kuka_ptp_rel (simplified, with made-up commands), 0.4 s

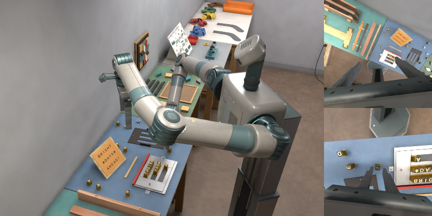R joints 11 79 -63 134 -138 65 109, 265 -405 59, 0 0 -100, 72 69 0, 36. L joints 107 1 -80 78 105 -103 80, 569 -103 544, 0 0 -100, 0 -100 0, 128. Torso joints 935. Base. Camera 729 989 1359, -23 -79 -57, -96 26 3

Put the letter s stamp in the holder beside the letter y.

R: PTP_REL {A1 -0.09, A2 0.02, A3 -0.03, A4 -0.11, A5 -0.08, A6 -0.13, A7 0.19}
L: PTP_REL {A1 0.02, A2 -0.01, A3 0.01, A4 0.04, A5 0.01, A6 0.00, A7 0.06}
